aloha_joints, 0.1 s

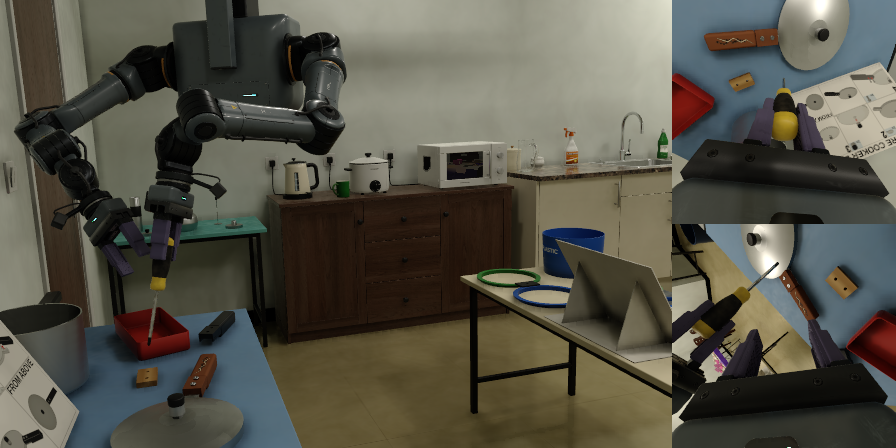R joints 54 35 -71 87 -51 -6 -37, 540 -50 252, 18 61 -77, -24 -73 -63, 62. L joints 55 12 -52 69 -81 -49 33, 597 47 278, 29 -11 -95, 96 0 29, 29. Torso joints 629. Base. Camera 1608 592 513, -96 -20 -17, -20 98 -4
[0.969, 0.211, -0.910, 1.213, -1.419, -0.849, 0.583, 0.30, 0.944, 0.619, -1.235, 1.518, -0.884, -0.103, -0.652, 0.66, 0.629, 0.000, 0.000, 0.000]

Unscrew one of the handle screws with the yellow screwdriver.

[1.170, 0.224, -1.227, 1.051, -1.367, -0.526, 0.234, 0.00, 0.912, 0.551, -1.357, 1.573, -0.738, -0.396, -0.800, 0.66, 0.628, 0.000, 0.000, 0.000]
